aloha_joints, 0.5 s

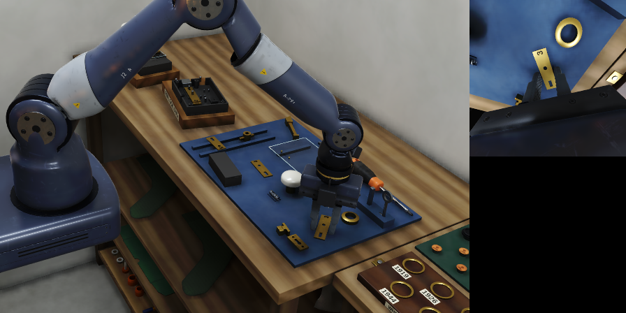R joints 31 54 73 0 53 -73, 514 -274 20, 0 0 -100, 66 -75 0, 26. Torso joints 526. Base. Camera -147 -972 755, 45 72 -53, 87 -50 7
[0.545, 0.946, 1.266, 0.006, 0.928, -1.275, 0.24, 0.526, 0.000, 0.000, 0.000]

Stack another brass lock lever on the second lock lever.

[0.544, 0.930, 1.264, 0.006, 0.947, -1.270, 0.00, 0.527, 0.000, 0.000, 0.000]
